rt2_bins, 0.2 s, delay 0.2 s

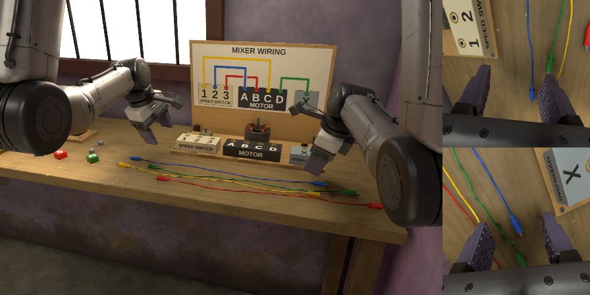R 318 -150 72, 20 29 -94, 98 -9 18, 60. L 248 260 103, 36 -11 -93, -92 11 -37, 60. Base. Camera -390 -216 421, 82 37 -43, 42 -91 0

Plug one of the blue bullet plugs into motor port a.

0 128 128 128 128 128 128 92 125 148 119 115 141 159 92 128 128 128
